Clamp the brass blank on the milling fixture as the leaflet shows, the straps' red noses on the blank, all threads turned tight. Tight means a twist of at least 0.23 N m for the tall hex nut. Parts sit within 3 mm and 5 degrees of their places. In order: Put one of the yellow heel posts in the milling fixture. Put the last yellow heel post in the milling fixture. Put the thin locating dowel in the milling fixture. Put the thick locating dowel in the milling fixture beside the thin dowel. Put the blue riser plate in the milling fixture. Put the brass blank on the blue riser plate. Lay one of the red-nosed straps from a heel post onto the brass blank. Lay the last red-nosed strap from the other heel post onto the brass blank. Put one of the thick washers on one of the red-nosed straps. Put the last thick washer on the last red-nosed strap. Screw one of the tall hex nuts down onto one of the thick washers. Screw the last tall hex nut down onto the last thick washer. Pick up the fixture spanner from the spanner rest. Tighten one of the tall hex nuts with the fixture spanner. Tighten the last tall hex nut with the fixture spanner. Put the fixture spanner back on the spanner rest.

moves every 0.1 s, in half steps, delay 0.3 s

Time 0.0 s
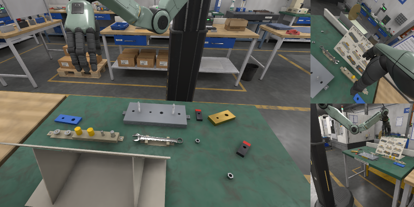C538 R448546374500600500512500401115t519487648i527625649m505626650r484626645e502530446

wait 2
Ri501500500m501500500r500488501
Ri502500500m502500500r500451492
Ri503500500m502500500r502429465
Rm502500500r503438437
Rr503470443
hold
Rr500500491
Rr500500498
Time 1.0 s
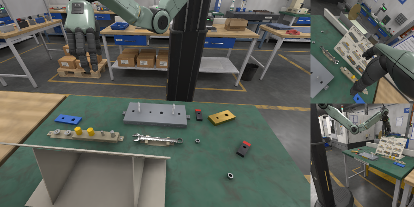C538 R448546374500600500512500401115t519487648i530625649m507626650r485554612e502530446

B505500497
B516500491
B528500484
B532499482
B526500485
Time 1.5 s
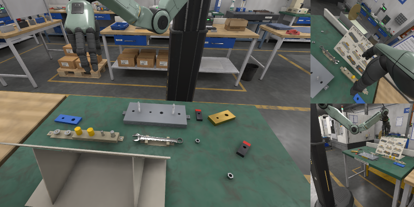C538 R448546374500600500512500401115t519487647i530625649m508626650r486548580e502530445

B513500493
hold
hold
hold
hold
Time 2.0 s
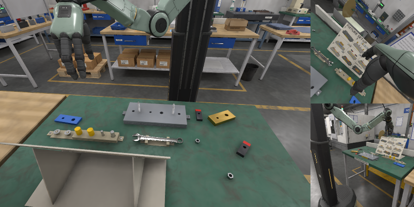C538 R442547365500600501507501400115t519487647i530625649m508626650r486548580e500530436

hold
hold
hold
hold
hold
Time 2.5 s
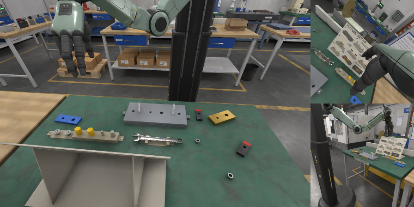C538 R442546367500600500506500400115t519487647i530625649m508626650r486548580e500530436

hold
R501512496e500510500
R500524500e500524500
R500536502e500536500
R500536502e500540500
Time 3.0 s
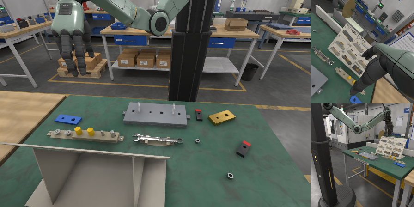C538 R442546367500600500506500400115t519487647i530625649m508626650r486548580e500530436

R500530500e500532500
R500514498e500516500
hold
hold
hold
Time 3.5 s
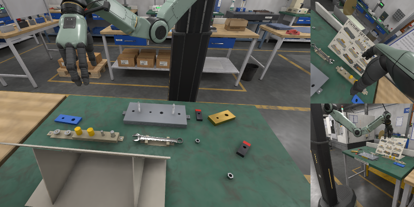C538 R442555367500600500506500400115t519487647i530625649m508626650r486548580e500538436

hold
R500496500t500501500i500496501m500499500
R500490500t500504501i500493501m500495500
R498488500500502500500t500508501i500490501m500492500
R498490498500504500500t500510501i500490500m500490500
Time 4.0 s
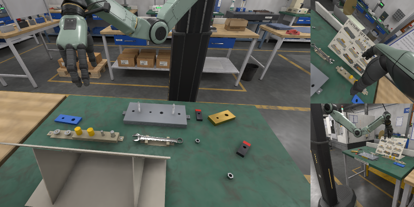C538 R442555367500600500506500400115t519487647i530625649m508626650r486548580e500539436

R495502493500506500500t500511500i500490499m500489500
R493518491500508500500t500511500i500490500m500489500
R493532491500508500500t500511500i501490500m500489500
R491542490500510500500t500511500i501489500m500489500
R489548490500512500500t500511500i500489500m500489500
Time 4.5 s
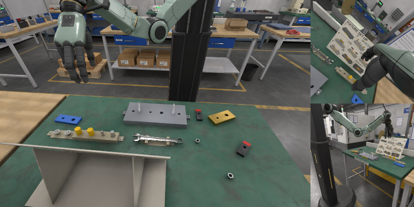C538 R441553366500600500503500400095t520498649i530611650m508615650r486548580e499538435

R490552488500512502500t500511500i500489500m500489500
R490556488500512502500t500510500i500494500m500489500
R490558488500514500500t500510500i500495500m500495500
R488554488498514502500t500502500i500496500m500495500
R488556488498512502500t500502500m500496500
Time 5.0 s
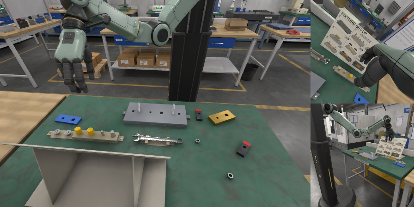C538 R439565364500600500493500400062t520515649i531594650m508597650r486548580e502541436

R490558488500512502500t500501500m500498500
R490556486500514502500t501512498i499494499m500495499r500500498
R490554488500514502500t500502500i500499500m500499500r501500500
R490554488500512502500t500505499i500497499m500496499r500500499
R488556488500512502500t499496501i500503501m500501501r500500501
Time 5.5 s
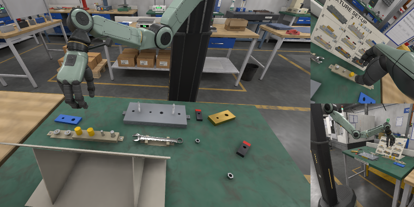C538 R435581360501600500481500402047t520522649i531588650m508589650r486548580e506544436

R488556488498512500500i500502500
R492552489498512500500
R493548491500510502500m500501500
R497542495500506502500
R496532497500504502500
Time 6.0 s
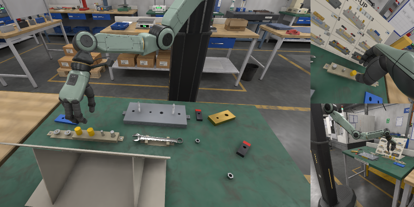C538 R432597357501600500469501405041t520526649i530587650m508587650r487548579e507545435

R498522498
R500514500
R500506500
hold
R500500500
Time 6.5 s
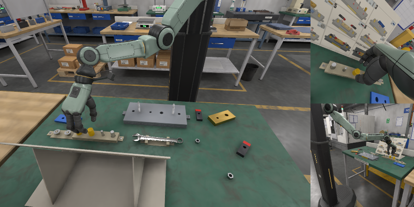C538 R431607355501600500464501407043t519525649i531587650m508588650r487548580e507544434

hold
Rt500503500i500499500m500498500
R500508500t500506500i500496500m500495500
R500518500m500495500
R500528500t500505500i500496500m500495500
R498532500t500505500i500496500m500495500
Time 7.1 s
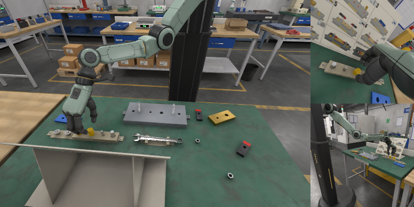C538 R431608355500600500464500407043t519525649i531587650m508588650r487548580e507545434

R500528500i500496500m500495500
R500520500t500504500i500496500m500495500
R500512500t500504500i500496500m500494500
Rt500504500i500496500m500495500
Rt500505500i500496500m500494500
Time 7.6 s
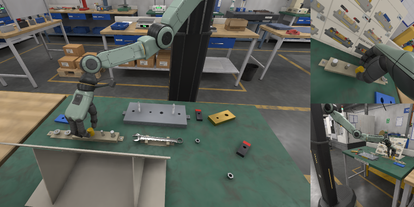C538 R430615355500600500464500407027t520533649i531581650m508579650r487548580e506543434

Rt500499499i500496500m500494499
Ri500496500m500499499
Rt500499499i500496500
Ri500495500
Ri500500499m500499500
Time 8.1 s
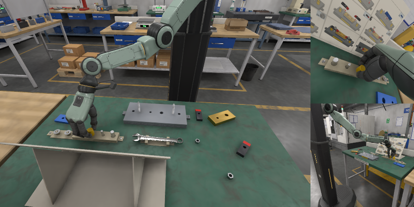C538 R430617355500600500464500407018t520537649i531575650m508573651r487548580e506543433

Rt500505499i500499499m500497499r500500499
Rt501509498i499498499m500496499r500500496
Rt500507499m500497499
Rr500500496
Ri500496499m500497499r500500497
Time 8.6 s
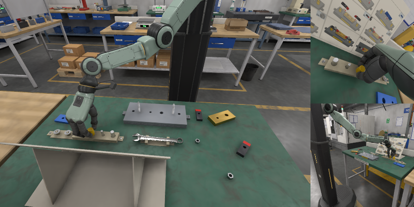C538 R430617355500600500464500407018t520535648i531573649m508572650r487548580e506543433

Rr500500497
Ri500497499r500501497
Rr500501497
hold
R502498500r500501497
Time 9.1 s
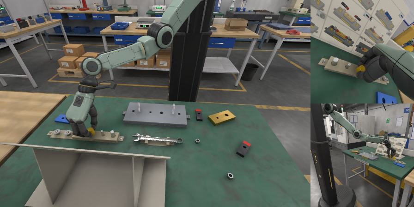C538 R430617355500600500464500407016t520536649i531572650m508571650r487548574e506543433

R502484500
R502468500
R508446503498498500500t501506498r500502499
R515432508498496500500
R536442518500492500500t501508498i499496499m500496499r500501499
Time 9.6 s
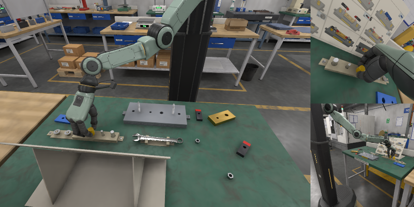C538 R430616355500600500464500407016t520536649i531572650m508571650r486550569e506543434

R558460528502486500500t501509498m500496498
R579478535502482498500r500500499
R595486540500480498500t501509498i499494499m500495498
R603490541500478498500
R603490539500478498500
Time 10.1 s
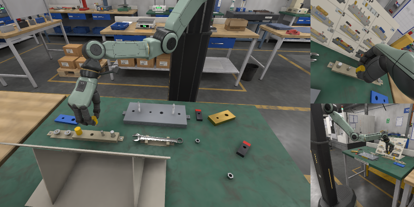C538 R438602359499600499470499405016t520537648i531572650m508571650r486552568e513552439

R604492533500478498500
R607494526503478496500
R609494516503482496500
R610494510500484498500
R612492512500480498500
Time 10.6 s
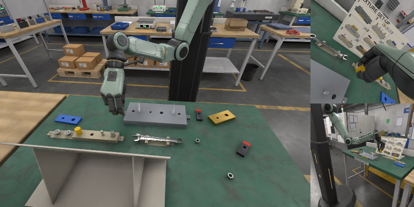C538 R463598369499600499487498401015t520537648i531572650m508571650r486552567e531565450

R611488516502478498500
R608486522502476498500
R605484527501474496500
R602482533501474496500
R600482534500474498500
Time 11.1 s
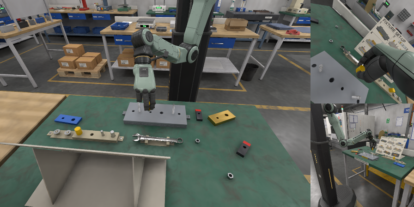C538 R492596373499600499505499400015t520537648i531572650m508571650r486552567e547572458

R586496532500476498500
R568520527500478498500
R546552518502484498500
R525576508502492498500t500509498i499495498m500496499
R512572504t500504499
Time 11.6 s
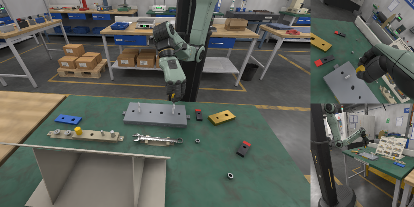C538 R522592382499600499530499404015t520537648i531572650m508571650r486552567e559575467

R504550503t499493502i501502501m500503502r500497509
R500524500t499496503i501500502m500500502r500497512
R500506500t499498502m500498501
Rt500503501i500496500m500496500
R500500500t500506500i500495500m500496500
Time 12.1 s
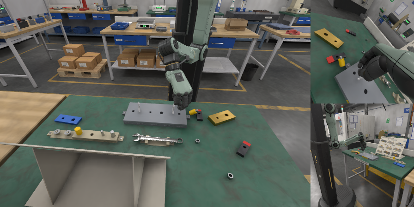C538 R529608384500600500537500407001t520546646i530566649m508566648r487551569e566575475

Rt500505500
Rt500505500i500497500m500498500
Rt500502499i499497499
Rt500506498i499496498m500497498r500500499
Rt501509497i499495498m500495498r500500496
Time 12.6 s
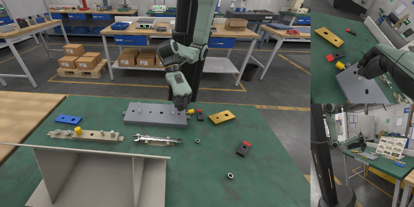C538 R529609384499600500537500407000t520546649i531563651m508563650r487549579e566575475

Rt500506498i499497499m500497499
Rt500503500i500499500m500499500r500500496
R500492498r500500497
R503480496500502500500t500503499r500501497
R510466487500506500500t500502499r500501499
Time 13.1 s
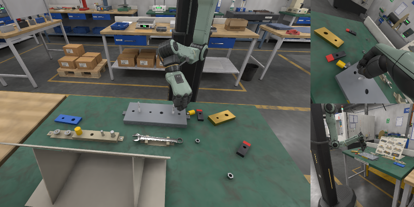C538 R529609384499600500537500407000t520549648i531561650m509561649r487549576e566575475

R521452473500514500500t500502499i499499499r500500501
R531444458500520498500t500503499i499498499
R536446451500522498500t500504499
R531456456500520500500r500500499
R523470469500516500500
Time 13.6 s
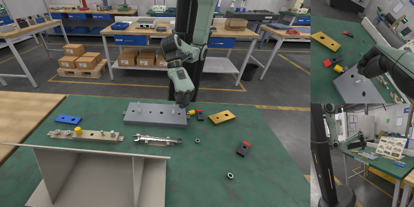C538 R532601381499600499531500405000t520549649i531561650m509561650r487550573e565575473

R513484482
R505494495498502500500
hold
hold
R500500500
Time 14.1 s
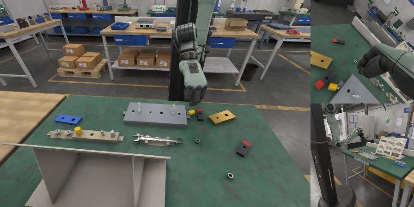C538 R539591372500600500516500401000t520549649i531561650m509561650r487549573e563575468

Rt500501500i500502501m499498499
Rt499488503i501516504m498492492
Rt499469504i499537504m498484471r500500502
Rt498457502i492552500m499488452r500500504
Rt502459499i490545496m501500451r500499506
Rt502468496i492528495
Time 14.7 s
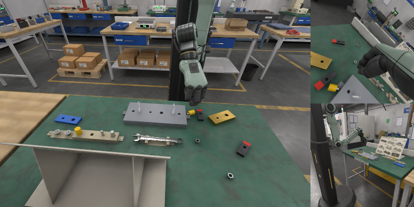C538 R539591371500600500516500401000t519547649i531565651m508560648r487549573e563575468

Rt501478495i495512496
Rt500487497m501501497r500500501
hold
Rm500500499 B500500501
B500500506
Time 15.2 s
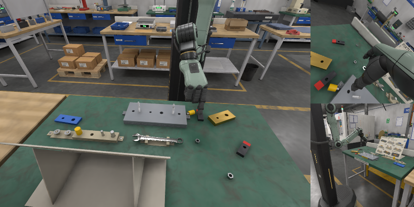C538 R539591371500600500516500401071t520497650i522621650m507552591r487548579e563575468

B500500514
B500500521
R502500498 B500500528
B500500535
R502500500 B500500541
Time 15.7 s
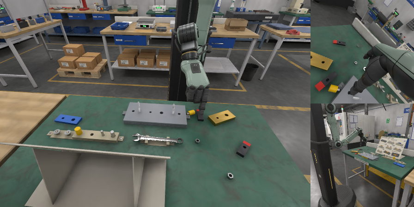C538 R540591371500600500517500401080t520487648i520622650m508552590r487548580e564575468

B500500546
B500500552
B500500556
B500500560
B500500562
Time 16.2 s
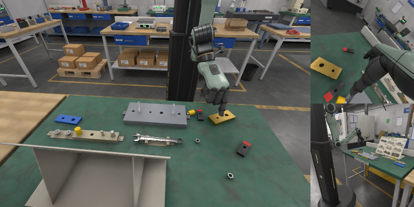C538 R559591369500600500531500405081t520487648i520622650m508552589r487548580e568575468

B500500565
B500500566
B500500567
B500500566
B500500565
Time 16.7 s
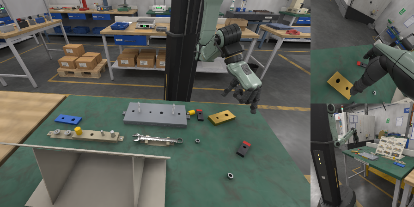C538 R589591371500600500553500415081t520487648i520622650m508552589r487548580e574575469

B500500563
B499500560
B499500556
B500500553
B500500548
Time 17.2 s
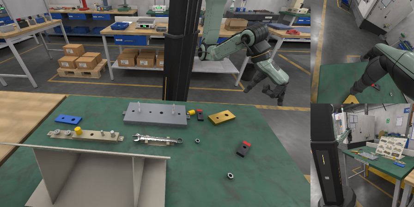C538 R620591380500600500572500431081t520487648i520622650m508552589r487548580e581575472

B500500542
B500500536
B500500530
B500500523
B500500515
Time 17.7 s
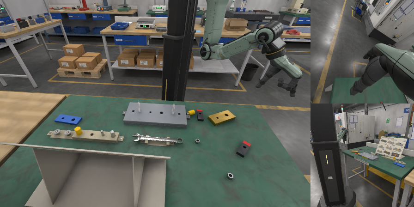C538 R640591392500600500584500445081t520487648i520622650m508552589r487548580e585575475

R498500498 B500500508
B498500502
B492500500
B482500500
B473500500
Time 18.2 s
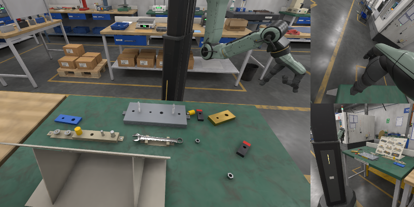C538 R649591399500600499588500453081t520487648i520622650m508552589r487548580e587575477

B465500500
B457500501
B451500501
B447500501
B443500501
